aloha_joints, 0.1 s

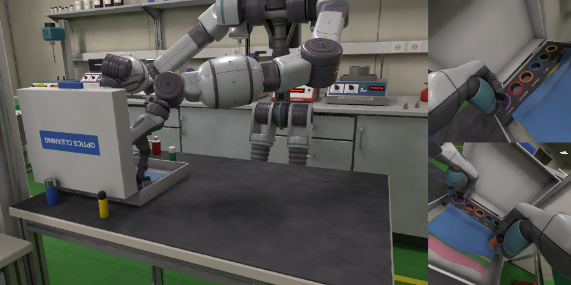R joints 31 50 -22 104 37 -67 27, 688 -387 124, 2 0 -100, 100 -1 2, 22, tips 21 35 153, 30 79 154, 6 77 154. L joints 73 7 -80 66 34 -55 47, 810 -186 69, 3 -1 -100, -93 35 -4, 21, tips 21 -35 153, 30 -75 154, 6 -77 154. Torso joints 552. Base. Camera 1510 387 377, -88 -41 -25, -42 91 -3
[1.270, 0.118, -1.390, 1.154, 0.595, -0.962, 0.827, 0.17, 0.021, -0.035, 0.153, 0.030, -0.075, 0.154, 0.006, -0.077, 0.154, 0.540, 0.866, -0.380, 1.815, 0.649, -1.169, 0.477, 0.19, 0.021, 0.035, 0.153, 0.030, 0.079, 0.154, 0.006, 0.077, 0.154, 0.552, 0.000, 0.000, 0.000]

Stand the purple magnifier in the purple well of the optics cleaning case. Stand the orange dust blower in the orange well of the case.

[1.269, 0.118, -1.391, 1.149, 0.597, -0.960, 0.824, 0.19, 0.021, -0.034, 0.153, 0.030, -0.075, 0.154, 0.006, -0.077, 0.154, 0.542, 0.866, -0.379, 1.815, 0.650, -1.171, 0.477, 0.06, 0.022, 0.046, 0.151, 0.029, 0.070, 0.152, 0.006, 0.075, 0.153, 0.551, 0.000, 0.000, 0.000]
